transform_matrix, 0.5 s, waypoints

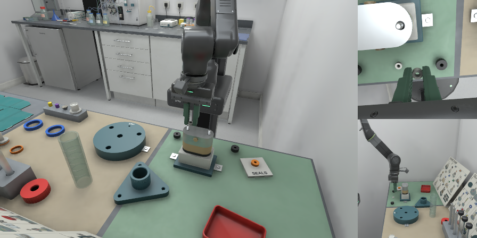R 442 67 943, 0 0 -100, 0 -100 0, 15. Base. Camera 940 200 1279, -80 -27 -54, -34 94 2
matrix: 1.000 0.005 0.002 0.442 0.005 -1.000 -0.003 0.067 0.002 0.003 -1.000 0.943; gripper: 0.015
base: 0.000 0.000 0.000

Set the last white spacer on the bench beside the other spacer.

matrix: 1.000 0.005 0.000 0.423 0.005 -1.000 -0.003 0.064 0.000 0.003 -1.000 0.867; gripper: 0.000
